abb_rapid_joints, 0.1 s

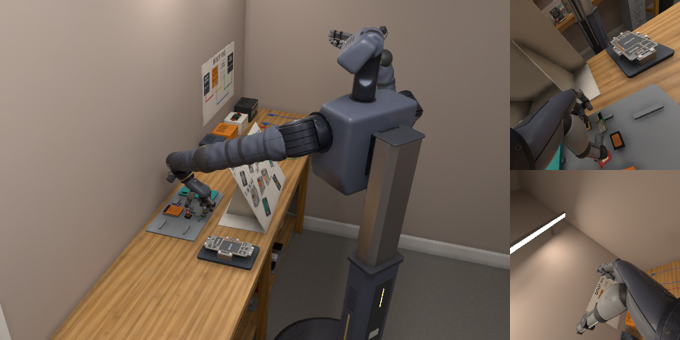R joints 35 34 18 130 48 -69 97, 527 -295 633, 63 77 11, 77 -64 5, 96, tips 15 -12 123, 21 106 124, 4 106 125, -13 107 122, -28 104 102. L joints 60 34 -86 39 -72 92 47, 493 335 31, -8 8 -99, 71 70 0, 31, tips 16 -15 108, 16 -79 109, 6 -43 74, -10 -41 66, -22 -39 60. Torso joints 827. Base. Camera -921 1058 1135, 71 -49 -50, -55 -83 4
T_ROB_R: MoveAbsJ [34.7,33.6,18.1,129.6,47.7,-68.6,97.5], vmax, fine, tool0;
T_ROB_R: g_MoveTo 96.0;
T_ROB_R: Set_thumb [14.9,-12.1,123.1];
T_ROB_R: Set_index [21.1,105.6,124.2];
T_ROB_R: Set_middle [3.9,106.3,125.3];
T_ROB_R: Set_ring [-12.5,106.7,121.6];
T_ROB_R: Set_little [-28.1,104.4,102.2];
T_ROB_L: MoveAbsJ [60.2,33.8,-86.2,39.3,-71.6,92.2,47.5], vmax, fine, tool0;
T_ROB_L: g_MoveTo 31.3;
T_ROB_L: Set_thumb [16.3,-14.9,107.7];
T_ROB_L: Set_index [15.9,-79.1,108.7];
T_ROB_L: Set_middle [5.8,-43.3,74.4];
T_ROB_L: Set_ring [-9.7,-40.6,66.1];
T_ROB_L: Set_little [-21.6,-38.8,59.6];
Set_torso [826.8];
Set_base [0.0,0.0,0.0];

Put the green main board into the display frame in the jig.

T_ROB_R: MoveAbsJ [34.7,33.6,18.1,129.6,47.8,-68.5,97.4], vmax, fine, tool0;
T_ROB_L: MoveAbsJ [59.6,31.9,-86.1,35.6,-71.3,92.7,45.6], vmax, fine, tool0;
T_ROB_L: g_MoveTo 31.4;
T_ROB_L: Set_thumb [16.2,-14.9,107.6];
T_ROB_L: Set_index [15.9,-79.3,108.7];
T_ROB_L: Set_middle [5.8,-43.3,73.7];
T_ROB_L: Set_ring [-9.7,-40.9,66.2];
T_ROB_L: Set_little [-21.4,-38.8,59.6];
Set_base [-0.2,0.0,0.0];
